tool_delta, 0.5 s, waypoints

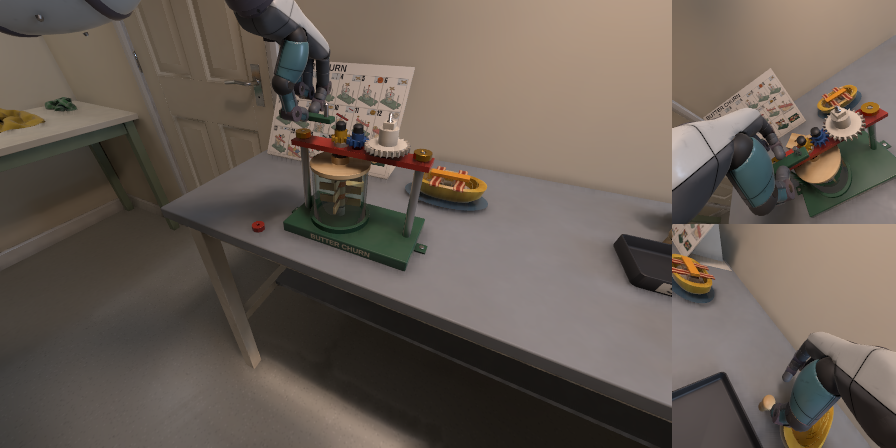R 679 273 415, 0 100 0, -5 0 100, 24, tips 22 27 153, 22 89 154, 9 54 92. L -49 136 470, -1 100 1, -43 1 -90, 4, tips 25 -40 133, 27 -73 135, 9 -56 79. Base. Camera 372, 0 61 79, 100 0 0

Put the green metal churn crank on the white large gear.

R500500500500500500501t500500500i500501500m500500500 L654468452500501499496t501494497i501507497m500500500
